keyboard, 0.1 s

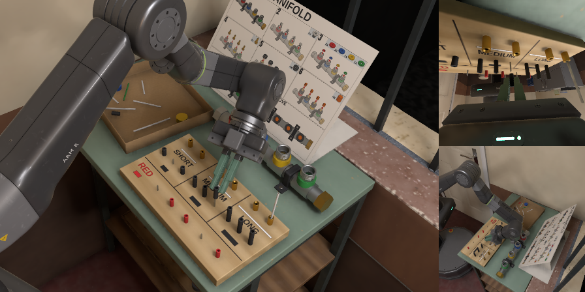R 50 774 640, -36 64 -68, 88 0 -48, 9. Base. Camera 855, 5 72 70, 100 -7 0

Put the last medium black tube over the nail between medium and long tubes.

> f4 x9
